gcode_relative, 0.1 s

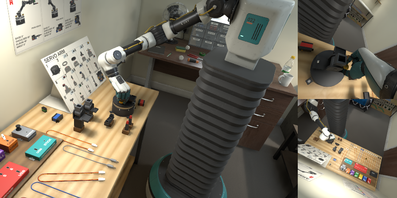R 298 -448 97, 0 1 -100, 5 100 1, 9, tips 13 30 125, 17 63 126, 7 45 69, -10 41 62, -21 41 56. Base. Camera 1099 76 758, -76 -35 -55, -51 84 17

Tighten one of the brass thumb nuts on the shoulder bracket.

G91 G1 X0.0 Y0.0 Z0.0 A0.0 B0.0 C0.0 S0.0
M100 (thumb) -2.2 -15.3 3.6
M100 (index) -2.2 15.5 3.9
